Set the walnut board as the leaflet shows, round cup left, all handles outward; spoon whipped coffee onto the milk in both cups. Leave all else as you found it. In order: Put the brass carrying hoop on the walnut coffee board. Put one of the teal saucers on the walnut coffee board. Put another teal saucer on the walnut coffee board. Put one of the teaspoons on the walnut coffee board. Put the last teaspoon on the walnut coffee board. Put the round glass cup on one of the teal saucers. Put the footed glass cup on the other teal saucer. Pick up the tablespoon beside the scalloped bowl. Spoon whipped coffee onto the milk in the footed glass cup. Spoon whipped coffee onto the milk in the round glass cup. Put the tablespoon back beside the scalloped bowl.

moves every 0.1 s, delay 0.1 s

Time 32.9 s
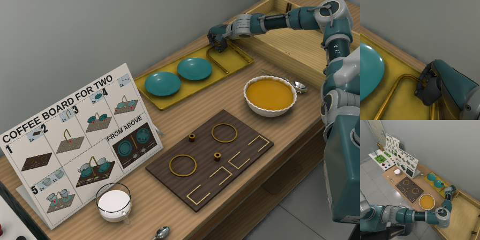C547 R534771601490599514444483581000t518535606i519555608m507545563r490543556l478542551e617693533

R502481497
R503480496
R504480495
R503483494
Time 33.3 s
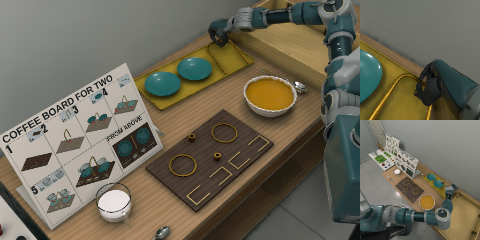C547 R534764601490598514444483581000t518535606i519555608m507545563r490543556l478542551e618688532

R503485494
R502491495
hold
hold
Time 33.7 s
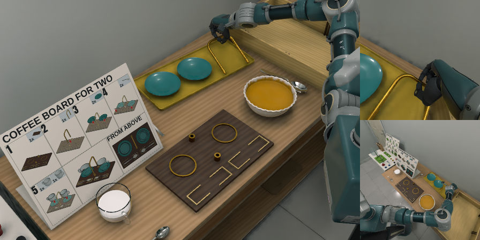C547 R535759599490598514444483581000t518535606i519555607m507545563r490543556l478542551e619684531

R501500499
hold
hold
R502496497503500502500
R503492495505500503500
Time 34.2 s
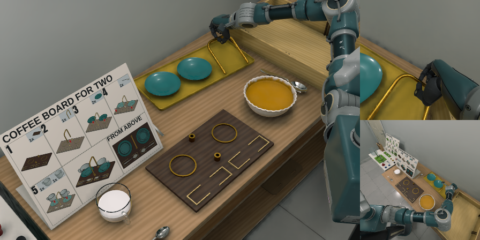C547 R535759599490598514444482581000t518535606i519555607m507545563r490543556l478542551e619684531

R505489493507499505500
R506488492508500506500
R507487490510500507500
R508485489512500508500
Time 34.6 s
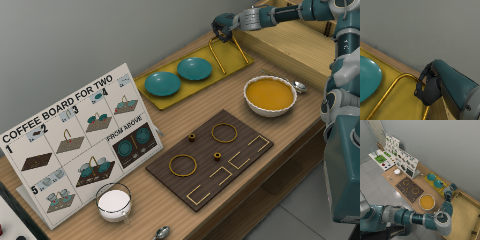C547 R537755597483595525445470578000t518535606i519555608m507545563r490543556l478542551e624681529

R509485488513500509500
R510486488513500509500
R510487487513500509500
R510488487513500509500
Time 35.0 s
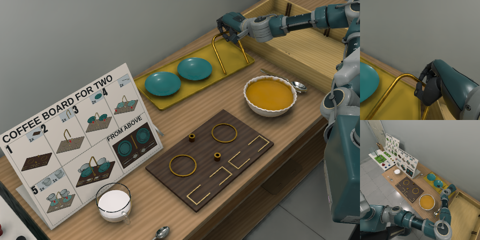C547 R539748594471586542450449570000t518535606i519555608m507545563r490543556l478542551e635686527

R510489486513500509500t499506497i501495498
R511489486513500509500
R511490486513500509500
R511492486513500509500
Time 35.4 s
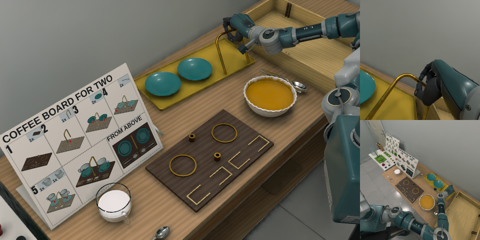C547 R543743589460572557459431559000t518535606i519555608m507545563r490543556l478542551e645691524

R511493485513500509500
R511492485512500509500e508506497
R511487486511500508500
R510482488511500508500
